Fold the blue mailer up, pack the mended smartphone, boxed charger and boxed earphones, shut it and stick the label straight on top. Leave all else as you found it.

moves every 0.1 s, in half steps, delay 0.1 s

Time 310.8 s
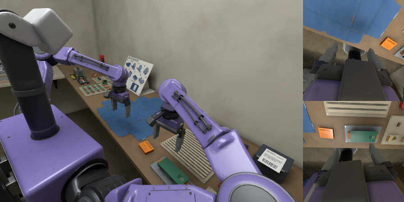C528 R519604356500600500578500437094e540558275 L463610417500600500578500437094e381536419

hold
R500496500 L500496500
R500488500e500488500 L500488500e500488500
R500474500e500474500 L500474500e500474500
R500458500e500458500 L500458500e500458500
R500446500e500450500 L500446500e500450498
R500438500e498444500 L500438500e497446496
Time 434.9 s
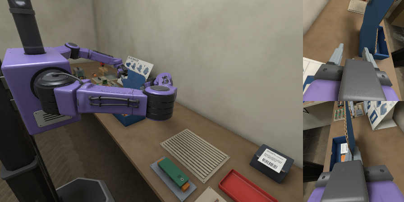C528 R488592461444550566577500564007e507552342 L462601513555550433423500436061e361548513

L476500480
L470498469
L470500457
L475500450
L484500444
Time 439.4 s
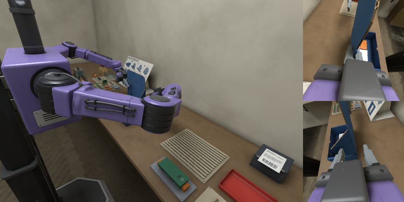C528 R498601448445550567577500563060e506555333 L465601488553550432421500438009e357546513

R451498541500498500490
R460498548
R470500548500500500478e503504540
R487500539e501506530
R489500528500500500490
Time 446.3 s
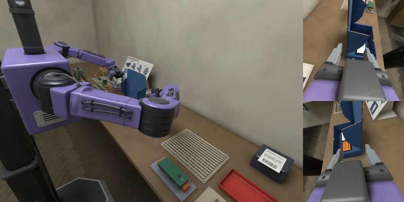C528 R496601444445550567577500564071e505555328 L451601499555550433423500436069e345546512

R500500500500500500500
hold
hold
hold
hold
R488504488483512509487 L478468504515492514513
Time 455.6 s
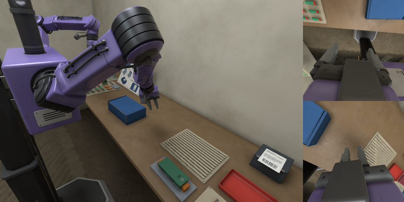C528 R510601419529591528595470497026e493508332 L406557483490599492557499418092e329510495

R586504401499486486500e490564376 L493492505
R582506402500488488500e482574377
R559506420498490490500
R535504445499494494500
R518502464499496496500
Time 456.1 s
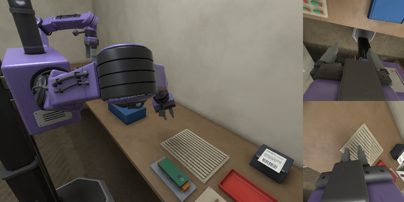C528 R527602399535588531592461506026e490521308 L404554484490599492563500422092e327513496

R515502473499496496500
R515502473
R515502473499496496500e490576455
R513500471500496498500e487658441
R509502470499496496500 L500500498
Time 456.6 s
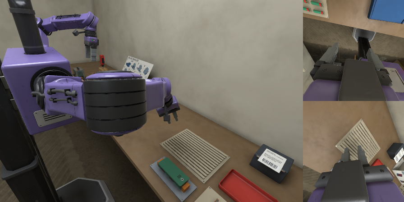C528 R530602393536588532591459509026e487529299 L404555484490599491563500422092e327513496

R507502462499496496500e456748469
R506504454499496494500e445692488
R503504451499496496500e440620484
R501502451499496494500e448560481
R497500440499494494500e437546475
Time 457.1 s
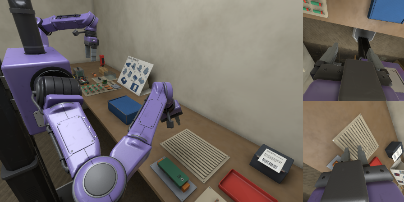C528 R531602384538586534589456513026e477574291 L404555484490599491563500422092e327513496

R491502416498492490500e406566472
R488502409498492490500e394572478
R490504433
R494500469
hold
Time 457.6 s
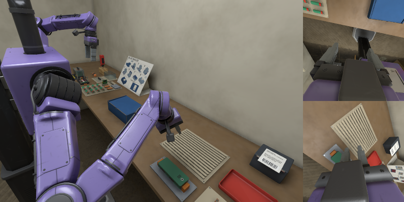C528 R530603369541584536586451517026e461585287 L404554484490599492563500422092e327513496

hold
hold
B503500500
R500500498 B512500500
B526500500
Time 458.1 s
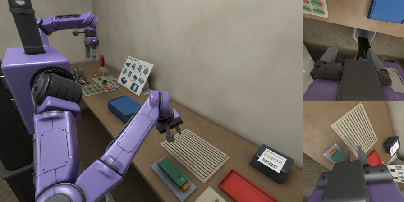C528 R530602369541584535586451517026e460585287 L404554484490599492563500422092e327513496

B542500500
L510504508498500502500 B554500500
B562500500
B565500500
R500500500500498500500 B564500500
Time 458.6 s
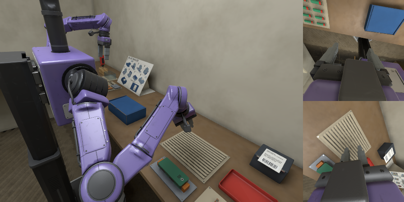C528 R551603386541584535586452517026e481585304 L425555502489599491563500422092e348513513

R498498498 B559500500
B549500500
B537500500
B522500500
hold
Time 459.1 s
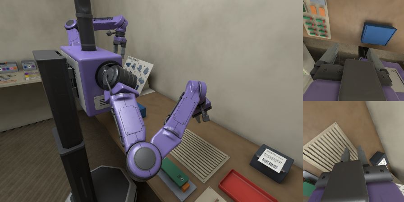C528 R569603401540585535586452518026e497585317 L443555516489599491563500422092e364513526

hold
hold
hold
hold
hold
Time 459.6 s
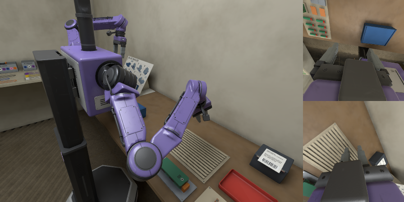C528 R568603400541584535586451518026e499585318 L442554515489599491563500422092e366513527

hold
hold
hold
hold
hold
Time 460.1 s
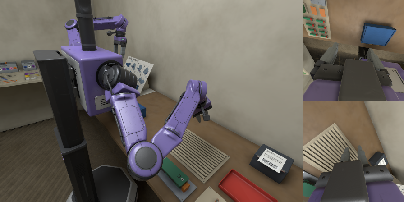C528 R568603400540584535586451518026e499585318 L443554516489599491563500422092e366513527

R525500467499496494500
R551502434498490490500e466528504
R570504406498488486500e461522499
R576504401498486486500e471510495
R578504403497486484500
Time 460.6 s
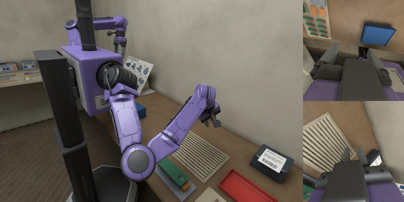C528 R577603390543582537582447523026e495588319 L442555516489599491563500422092e366513527

R580502404497486482500
R581502406497486482500
R581502406497486482500e508490497
R580502404497486482500e516490499
R580502404495486483500e521492502
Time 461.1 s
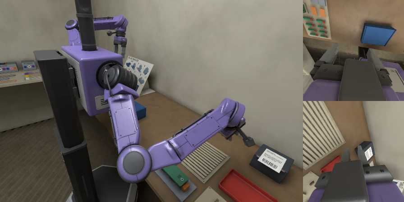C528 R594604369548578541572438533026e493588318 L443554516489599491563500422092e366513527

R578502405495486483500
R579502407495486483500e535478500
R581502406495488483500
R575502411495488483500
R554500437496492487500e531474501
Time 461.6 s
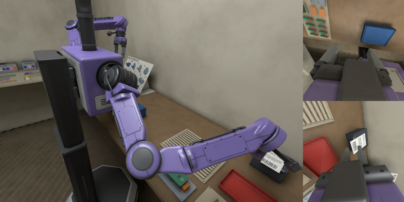C528 R611604349553573544559431542026e499584318 L443555516489599491563500422092e366513527

R527500469
hold
hold
hold
hold
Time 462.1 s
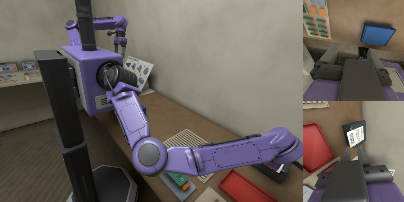C528 R616604343555571544555429544026e503581318 L442555516489599491563500422092e366513527

hold
R510526508510500488500e488512500
R517548515520500476500e479532508
R522570518527500469500e474546515
R524568518527500467500e480550522
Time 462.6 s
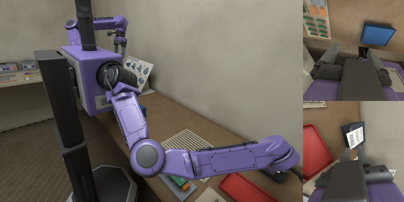C528 R618609344560563549549422540026e502583318 L442555516489599491563500422092e366513527

R524562518525500469500e490544526
R526552520520502474500e501534526
R526536522513502483500e513514518
R527522524e521494506
R529512523502500498500e528480499
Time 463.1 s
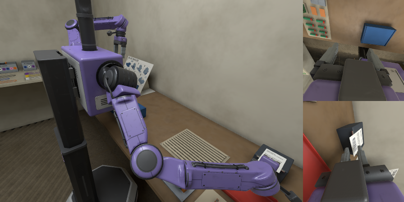C528 R624621349571542557533409526026e502591323 L443555516489599491563500422092e366513527

R526508522500500498488e530476499
R519504515
R509498506500500500484
R507496505
R507498505
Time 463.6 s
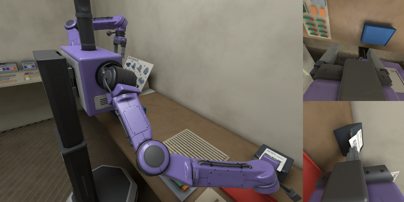C528 R627622351571542557533409526000e505587323 L442554515489599491563500422092e366513527

hold
hold
hold
hold
hold
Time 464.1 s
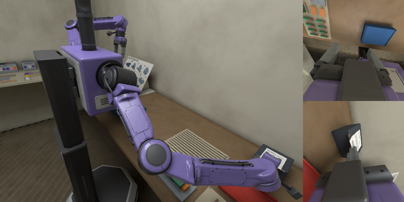C528 R628621352571541557532409526000e506587323 L442554516489599491563500422092e366513527

hold
hold
R498496500
R500482500
R500466502
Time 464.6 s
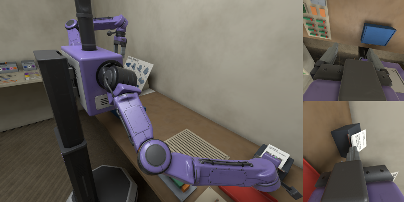C528 R628620352571541557533409526000e506587323 L442555516489599491563500422092e366513527

R504452501
R503446504
R503442504
R498434498
R489430494
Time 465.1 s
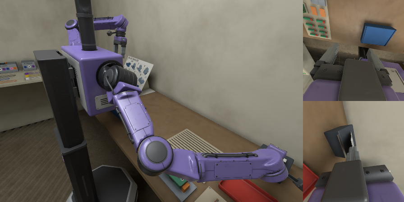C528 R628609353571542556533409526000e506580319 L443555516489599491563500422092e366513527

R472434503e476486478
R456446524
R441468555
R431482581500498500500
R426496597e452496480
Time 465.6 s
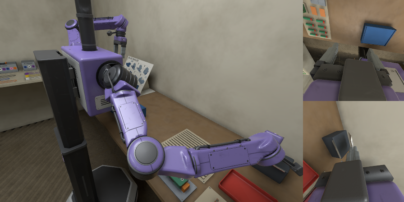C528 R620598357571542556533409526000e500578315 L443554515489599491563500422092e366513527

R423498603e458494483
R423500603e465492486
R426500599500498500500e471490487
R448498570e484492493
hold
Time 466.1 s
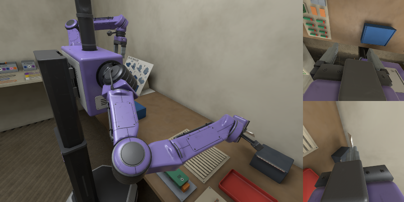C528 R604598379571543557533410527000e491576311 L443554516489599491563500422092e366513527

hold
hold
R502502498502498500500
R500500500
hold
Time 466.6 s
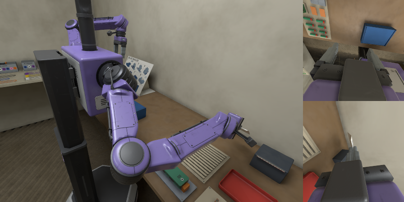C528 R603598381570542558533409527000e490576310 L443554515489599491563500422092e366513527

R498500500500500500500
R500500500
hold
hold
B494500500
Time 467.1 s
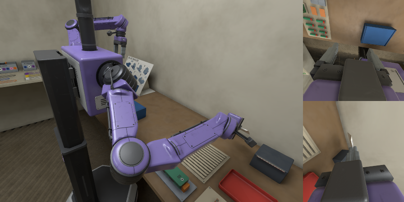C528 R603598381570542558533409527000e490576310 L443555516489599491563500422092e366513527

B482500500
B468500500
B456500500
B446500500
B437500500
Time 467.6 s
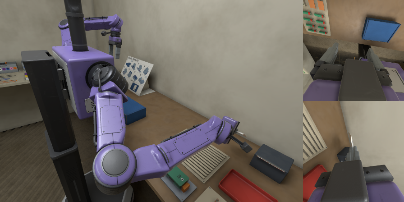C528 R593598373570542558533409527000e482576304 L433555507489599491563500422092e358513521

B432500500
B430500500
B430500500
B433500500
B440500500
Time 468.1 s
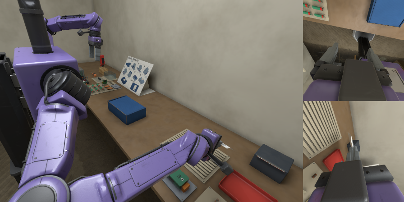C528 R566598352570542558533409527000e456576283 L406554486489599491563500422092e332513500

B449500500
B459500500
B471500500
B485500500
hold
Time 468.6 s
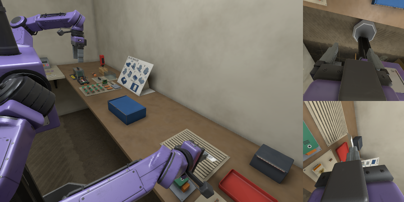C528 R549598338570542558532409526000e437576268 L389554472489599492563500422092e313513485

hold
hold
hold
hold
hold
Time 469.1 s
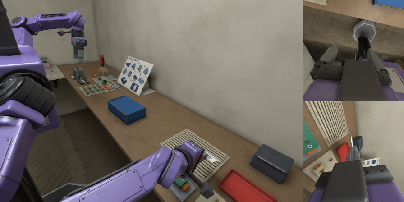C528 R549598338570542558533409527000e437576267 L389555472489599491563500422092e313513484

hold
hold
R499482541 L514518524500524498500e514526524
R495462582 L527534546501550494500e526550540
R493446619 L538550566501568492500e533560547
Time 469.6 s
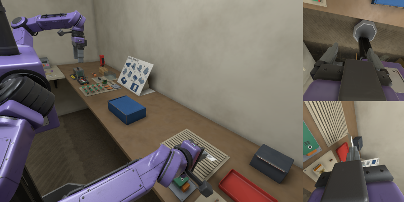C528 R549597341570542558533409526000e437576267 L390556473489599492558500418092e313514485

R493446629 L542554574500572490500
R490448626 L541554572500574490500
R485450619500498500500 L540550566502574489500
R476456614 L540550564502574489500
R466464616 L544550565502572489500
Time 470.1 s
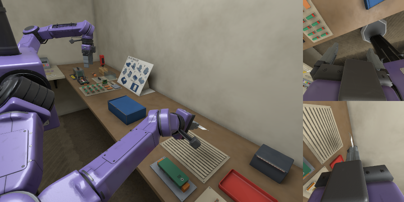C528 R547585368570542558532409527000e453570271 L399567489493600497507497400092e319524493

R452476614 L548552561500570490500
R441482614 L554552549501566492500
R430490608 L563552531501560492500
R424494605 L572552513503554493500
R419500604 L584554493501548496500
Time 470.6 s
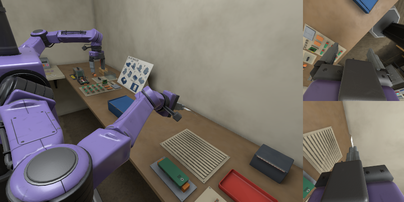C528 R536581392570542558532409528000e469553279 L410578499498600499459498409092e327528496

R418502606 L592554479501542496500
R418502608500498502500 L599554466502538498500
R416500609 L602554459502534498500e600510502
R416500609 L605554453502532498500e605516497
R414500607 L599552454500530498500e600520492
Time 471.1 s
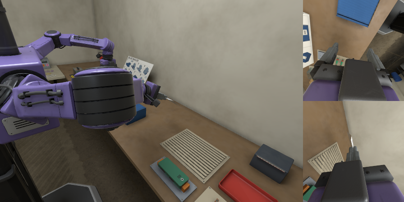C528 R516581417569543558532409528000e484526308 L432591493499600500432499427092e350530498

R416500607500498500500 L571536467e570514491
R416500607 L537516481500510498500
R413502605 L511502494
R408504600502498500500
R407512590
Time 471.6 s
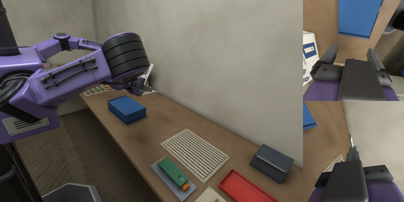C528 R500581438569543559532409528000e486518333 L442596489499600500425499433092e359532497

R405520580
R400530567500498500500e474512612
R393538558e469520609
R387546547e464528606
R384550541500498500500e456530604
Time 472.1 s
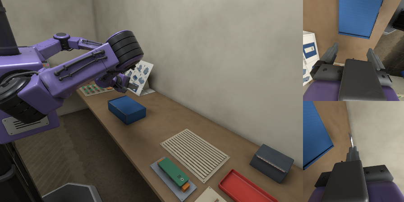C528 R479587454569542559532409528000e480519359 L442596489499600500425499433092e359532497

R387554537e451536598
R396556533e449540590
R423564524e458544573
R454568514e471544552
R481552506
